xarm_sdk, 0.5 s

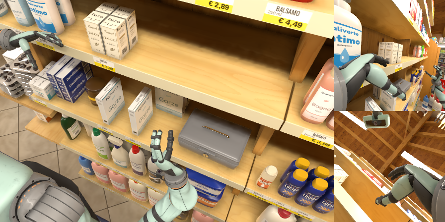R 295 -384 364, 75 33 57, -65 20 73, 64, tips 13 1 104, 18 78 105, 3 77 105. L 363 42 424, -20 -87 -45, -83 39 -39, 81, tips 13 10 103, 18 -89 104, 3 -89 105. Camera -47 -558 948, 56 27 -79, 44 -90 0
right.set_servo_cartesian([294.6, -384.2, 364.5, 52.0, 21.4, 97.7])
right.set_gripper_position(672)
right.move_thumb(13.0, 1.3, 104.4)
right.move_index(17.8, 77.8, 105.3)
right.move_middle(3.4, 77.3, 104.8)
left.set_servo_cartesian([363.0, 42.0, 424.0, -138.8, -53.2, -150.3])
left.set_gripper_position(850)
left.move_thumb(12.7, 10.2, 103.3)
left.move_index(17.8, -89.0, 104.3)
left.move_middle(3.4, -89.4, 105.3)

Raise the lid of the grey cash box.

right.set_servo_cartesian([309.8, -450.2, 308.3, 68.6, -18.7, 101.0])
right.move_thumb(13.1, 1.0, 104.4)
right.move_index(17.7, 77.6, 105.0)
right.move_middle(3.5, 77.7, 104.7)
left.set_servo_cartesian([363.0, 42.2, 424.0, -138.7, -53.1, -150.3])
